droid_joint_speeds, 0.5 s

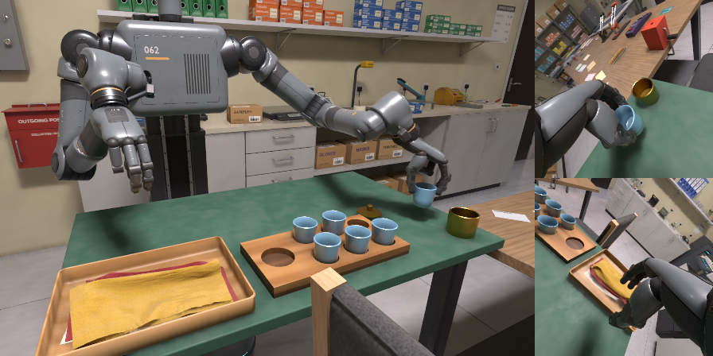R joints 1 16 -24 144 4 -102 22, 434 -151 179, 0 0 -100, 99 17 0, 61, tips 17 8 124, 27 85 125, 6 86 125, -13 40 67. L joints 8 53 -11 98 16 -87 79, 544 516 93, 0 1 -100, -44 -90 -1, 45, tips 17 -17 123, 26 -78 125, 6 -79 125, -13 -43 58. Torso joints 670. Base. Camera 1052 -159 381, -86 39 -34, 42 91 1

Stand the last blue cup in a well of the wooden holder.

[0.01, 0.00, 0.00, 0.00, 0.00, -0.01, 0.00, 0.36, 0.000, 0.000, 0.000, 0.000, 0.000, 0.000, 0.000, 0.000, 0.000, 0.000, 0.000, 0.000, -0.05, -0.06, -0.14, 0.33, -0.08, -0.09, 0.01, 0.69, 0.000, 0.000, 0.000, 0.000, 0.000, 0.000, 0.000, 0.000, 0.000, 0.000, 0.000, 0.000, -0.002, 0.000, 0.000, 0.000]
